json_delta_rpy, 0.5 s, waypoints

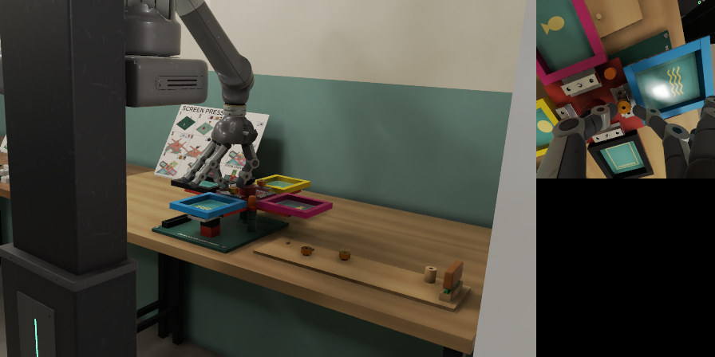R 469 110 937, 0 0 -100, -92 38 0, 24, tips 0 -25 176, 30 124 158, 0 22 178, -30 121 160. Base. Camera -595 -775 1267, 79 57 -22, 59 -80 5

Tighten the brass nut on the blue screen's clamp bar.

{"arm": {"position": {"x": 0.4, "y": -0.8, "z": 3.2}, "rotation": {"roll": -0.1, "pitch": 0.0, "yaw": 22.5}, "thumb": {"thumb_x": 0.0, "thumb_y": 0.2, "thumb_z": 0.0}, "index": {"index_x": 0.0, "index_y": 1.5, "index_z": -1.0}, "middle": {"middle_x": 0.0, "middle_y": 0.8, "middle_z": 0.2}, "ring": {"ring_x": 0.0, "ring_y": 4.0, "ring_z": -4.0}}}
